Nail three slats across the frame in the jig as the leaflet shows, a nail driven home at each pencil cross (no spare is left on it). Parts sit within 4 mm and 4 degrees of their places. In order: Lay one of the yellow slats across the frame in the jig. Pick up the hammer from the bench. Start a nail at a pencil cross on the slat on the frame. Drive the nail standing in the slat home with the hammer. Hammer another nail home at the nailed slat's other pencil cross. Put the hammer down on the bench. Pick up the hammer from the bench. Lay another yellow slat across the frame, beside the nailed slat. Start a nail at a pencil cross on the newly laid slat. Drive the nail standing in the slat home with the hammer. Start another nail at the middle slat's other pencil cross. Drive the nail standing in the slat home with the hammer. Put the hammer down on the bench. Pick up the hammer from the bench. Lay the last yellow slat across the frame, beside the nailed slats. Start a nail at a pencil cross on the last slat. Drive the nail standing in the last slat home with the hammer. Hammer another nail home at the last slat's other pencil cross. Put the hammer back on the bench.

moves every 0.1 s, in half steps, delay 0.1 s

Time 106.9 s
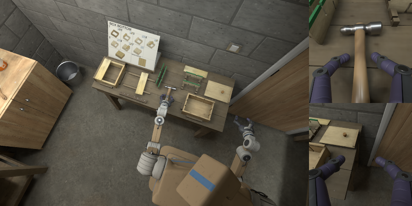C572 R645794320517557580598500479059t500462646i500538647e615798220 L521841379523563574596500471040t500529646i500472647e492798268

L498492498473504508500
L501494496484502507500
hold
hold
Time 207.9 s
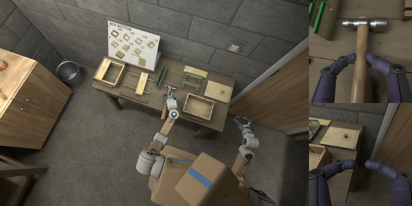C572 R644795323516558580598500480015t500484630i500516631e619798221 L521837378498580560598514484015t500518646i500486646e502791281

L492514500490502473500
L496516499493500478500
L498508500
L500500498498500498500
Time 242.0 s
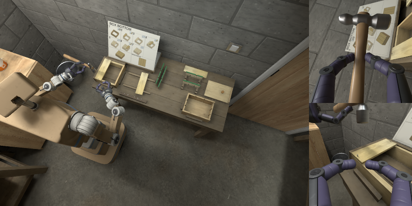C572 R388815397449524583585500552015t500484630i500516631e417815287 L358801423584492553519597484015t500516645i500484646e249813360

L501336539484500463500
L500328543484500463500e519492552
L498452508496500489500
L497616467513500525500
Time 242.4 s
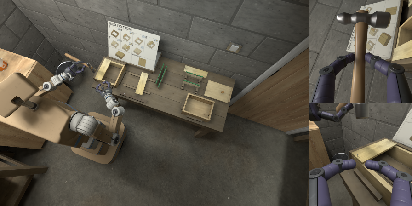C572 R388815397449524583585500552015t500484630i500516631e417815288 L358791426584488554526595481015t500515645i500483646e250813362

L496698446521500544500
L497540485504500509500
L501332539482500463500
L501330541484500463500e517494551
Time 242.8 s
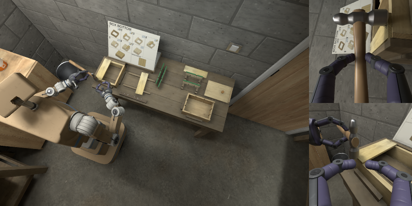C572 R387815396449524583585500552015t500484630i500516631e417815287 L357811420585496553512599488015t500516645i500484646e248814357

L498454508496500489500
L497616469513500525500
L496698446520500546500
L497542485504500509500
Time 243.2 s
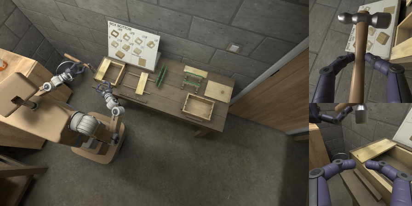C572 R388815397449524583585500552015t500484630i500516631e417815287 L358801423584492553519597484015t500515645i500484646e249814360

L501336539484500463500
L501328541484500463500
L498446508494500488500
L497614467513500525500e482502471
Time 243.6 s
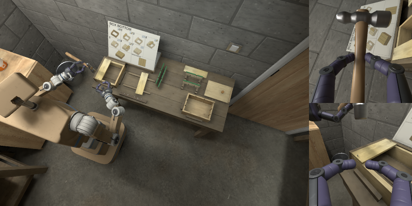C572 R388815397449524583585500552015t500484630i500516631e417815288 L358790426584488554526595481015t500515645i500483646e250814362

L496698446521500544500e478504454
L497542485504500509500
L501336539484500463500
L500328543484500461500
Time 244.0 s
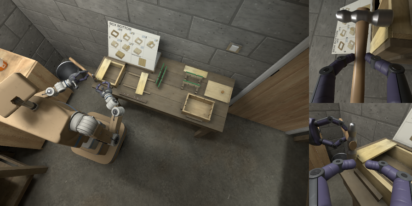C572 R387815396449524583585500552015t500484630i500516631e417815287 L357811420585497553511599488015t500516645i500483646e248814357

L499426514t500472485
hold
L497494495
hold
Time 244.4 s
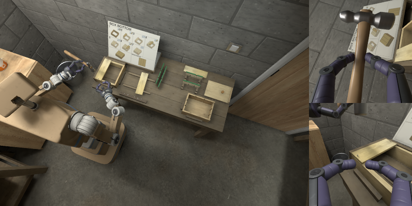C572 R388815397449524583585500552015t500484630i500516631e417815287 L358790426583487554527594481015t500515645i500483647e251813362

hold
L515496516494502501500
L529496527489502504500
L520496519
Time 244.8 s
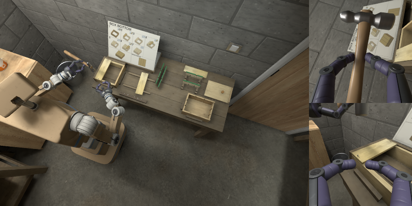C572 R388815397449524583585500552015t500484630i500516631e417815288 L359790427584488553526594479015t500515645i500483647e252813364

L505518497501500504500
L491628467518500527500
L485702447527500541500
L495536487505500507500e491500494
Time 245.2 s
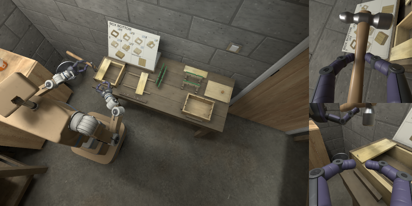C572 R388815397449524583585500552015t500484630i500516631e417815287 L361809425585498553512598485015t500516645i500483647e251814359

L510334537477502466500
L510332539477502466500
L500446508492500490500i500539476
L491618467517500524500
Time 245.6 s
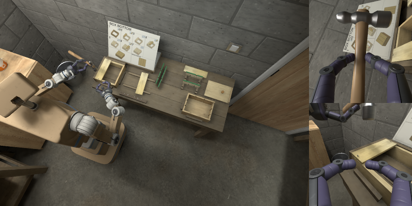C572 R388815397449524583585500552015t500484630i500516631e417815288 L362791430584492553524594476015t500516645i500484646e254813367

L485700447530500540500
L495538487507500506500
L508338537477500468500e524492549
L509324541477500466500e526488557
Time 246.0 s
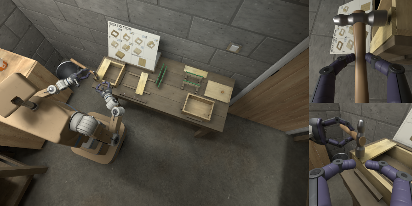C572 R387815396449524583585500552015t500484630i500516631e417815287 L360812424585498552511598486015t500517646i500485646e251814360

L503446507492500490500
L491616467517500524500
L485698447530500540500
L493544484506500508500
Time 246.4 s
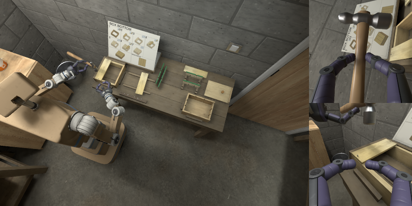C572 R388815397449524583585500552015t500484630i500516631e417815287 L361801427585496553517597481015t500516646i500485646e252813364

L510334539477500466500
L511328542477500466500
L502430511
hold
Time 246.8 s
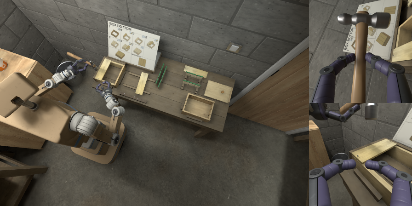C572 R388815397449524583585500552015t500484630i500516631e417815288 L362791430584492553524594477015t500517646i500485646e255813366

hold
hold
L500496500
L498496498500500498500
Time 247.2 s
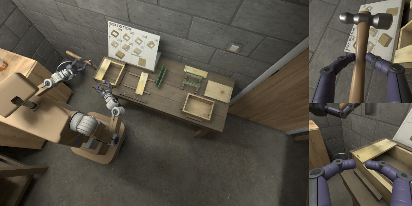C572 R388815397449524583585500552015t500484630i500516631e417815287 L361790429584491553525594476015t500517646i500485646e255813366

L486496489505498495500
L474496480512498492500e476500480
L479494485
L492518488504500501500
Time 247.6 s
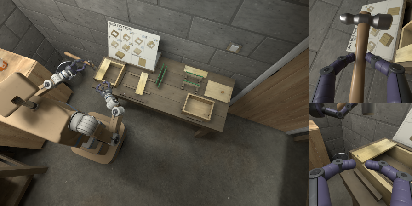C572 R388815397449524583585500552015t500484630i500516631e417815287 L359790427584487553527594481015t500516646i500484646e252813364

L499628469514500528500
L498700448520500546500
L497540485504500509500
L502332537482500463500
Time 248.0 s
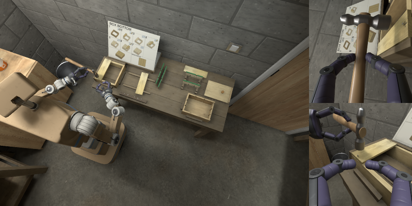C572 R388815397449524583585500552015t500484630i500516631e417815287 L358814421585497553510599490015t500516645i500484646e248814357

L503330542484500463500i500537477e520494548
L500450508496500489500
L497616469513500525500
L494698445521500544500
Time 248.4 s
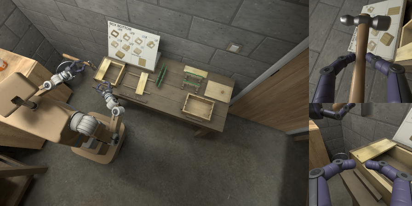C572 R388815397449524583585500552015t500484630i500516631e417815288 L358792427584487553526595483015t500517646i500485646e251813363

L495540485504500509500
L501334539482500463500
L503332542484500463500
L500454508496500489500
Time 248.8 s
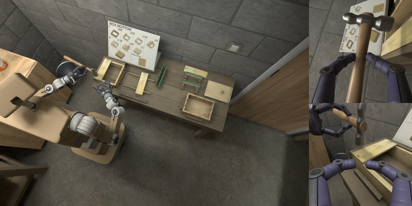C572 R388815397449524583585500552015t500484630i500516631e417815288 L358793426583487554526595484015t500517646i500485646e252814362

L497614467513500525500e479502475
L494696445520500546500
L497536487505500507500
L503336540484500463500
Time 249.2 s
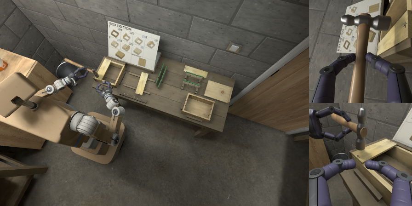C572 R388815397449524583585500552015t500484630i500516631e417815287 L358814421585497553510599490016t500516646i500484646e248814357

L503326542484500463500
L498450508494502488500
L495616466511500525500
L494698445521500544500
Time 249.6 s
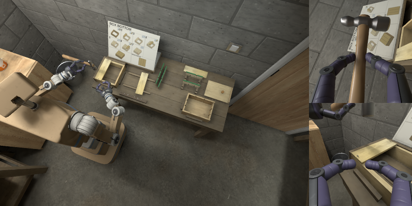C572 R388815397449524583585500552015t500484630i500516631e417815288 L358792427584487553526595482015t500517646i500484646e251814362

L497544485506500510500e493500494
L503334542484500463500e516494549
L503328542484500463500
L499426512
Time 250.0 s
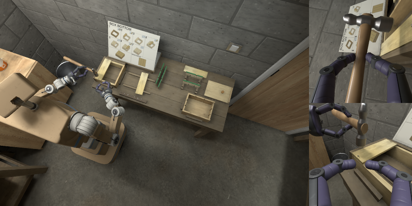C572 R388815397449524583585500552015t500484630i500516631e417815288 L358799425584490553521597485015t500517646i500484646e250814361

L497486497499500496500
hold
hold
hold
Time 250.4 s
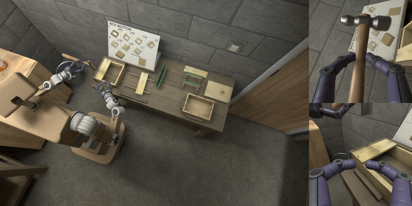C572 R388815397449524583585500552015t500484630i500516631e417815287 L358790427583486554528594482015t500516646i500484646e251813363

L495498493503500497500
L491498488503500495500
L492496490501500494500
L496516491504500501500
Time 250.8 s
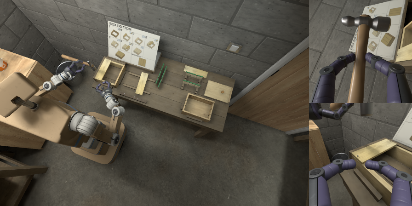C572 R388815397449524583585500552015t500484630i500516631e417815287 L357791426583484553529594483015t500516646i500484646e250814361

L501626467512500529500
L502700447516500547500
L500542484502500509500
L497334538486500462500
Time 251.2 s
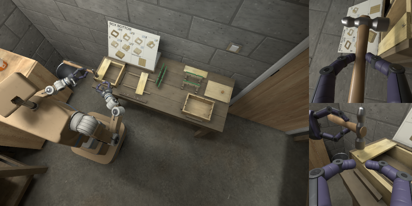C572 R388815397449524583585500552015t500484630i500516631e417815287 L357814420585495553512599490015t500516645i500483646e248814355

L498328543486500462500
L498446510496500489500
L499616467510500527500e481500477
L500698445516500545500
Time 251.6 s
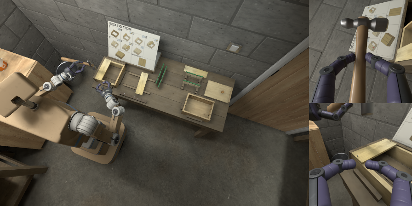C572 R388815397449524583585500552015t500484630i500516631e417815288 L357792425583484553528595484015t500516646i500484646e250814360

L497536487505500507500
L499334539486500462500
R500498500 L499330541486500462500
L498452508496502489500
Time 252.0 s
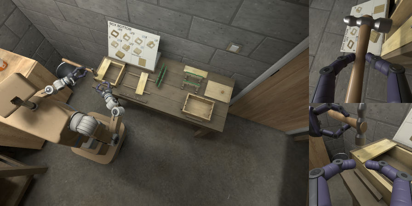C572 R388815397449524583585500552015t500484630i500516631e417815288 L357799423584487553524596486015t500516646i500484646e250814358

L499616467510500527500
L498696446518500545500
L497536487505500507500e493500496
L499334541486500462500e513496544
